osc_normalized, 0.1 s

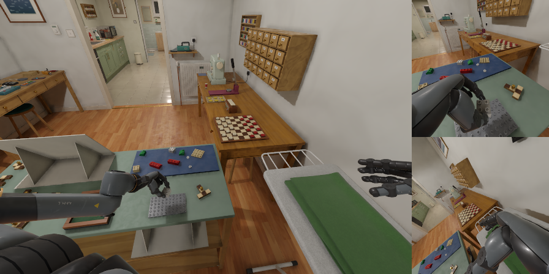R 506 -163 397, -2 88 -47, 96 -11 -25, 96, tips 17 -13 122, 29 106 124, 6 107 125, -18 107 121. L 393 396 90, 16 -50 -85, -87 -48 12, 13, tips 14 -25 123, 25 -65 125, 6 -45 64, -13 -42 57. Camera 125 43 683, 69 39 -60, 49 -87 0

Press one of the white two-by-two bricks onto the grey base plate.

[0.000, 0.000, 0.000, 0.000, 0.000, 0.000, -1.00, 0.000, 0.000, 0.000, 0.000, 0.000, 0.000, 0.000, 0.000, 0.000, 0.000, 0.000, 0.000, 0.004, -0.042, -0.038, 0.001, 0.003, 0.121, 0.99, 0.000, 0.000, 0.000, 0.000, 0.000, 0.000, 0.000, 0.000, 0.000, 0.000, 0.000, 0.000]
